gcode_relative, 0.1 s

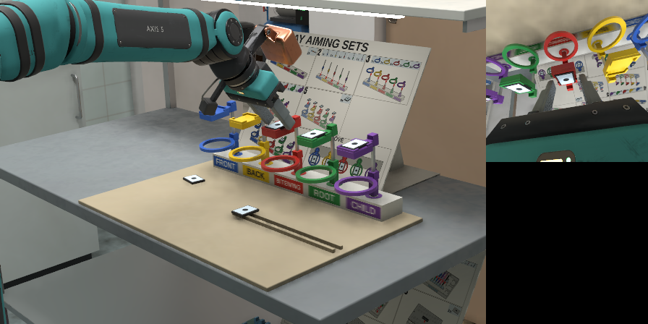R 648 386 157, 60 23 -77, -35 94 0, 47. Camera 92 -961 545, 32 90 -31, 94 -35 -4

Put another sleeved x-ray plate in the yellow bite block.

G91 G1 X-11.5 Y-3.4 Z6.9
